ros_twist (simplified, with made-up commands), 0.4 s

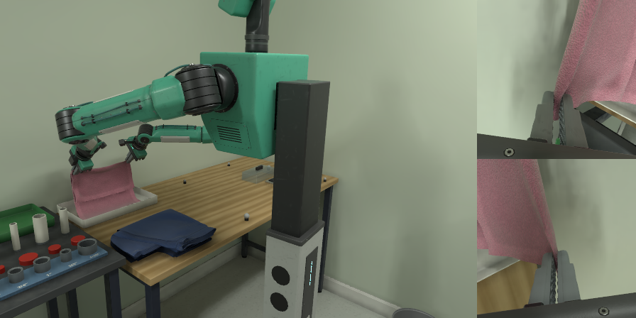R 832 -93 201, 69 -3 -72, 72 -6 69, 4. L 850 172 207, 70 -6 -72, -72 4 -70, 8. Base. Camera -574 985 702, 55 -79 -27, -81 -58 3

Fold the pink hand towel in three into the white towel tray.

right_twist: {linear: {x: 0.032, y: -0.001, z: -0.033}, angular: {x: 0.00, y: -0.02, z: 0.00}}
right_gripper: {position: 0.002}
left_twist: {linear: {x: 0.032, y: -0.001, z: -0.031}, angular: {x: -0.01, y: -0.02, z: 0.02}}
left_gripper: {position: 0.005}
cmd_vel: {linear: {x: 0.000, y: 0.000}, angular: {z: 0.000}}
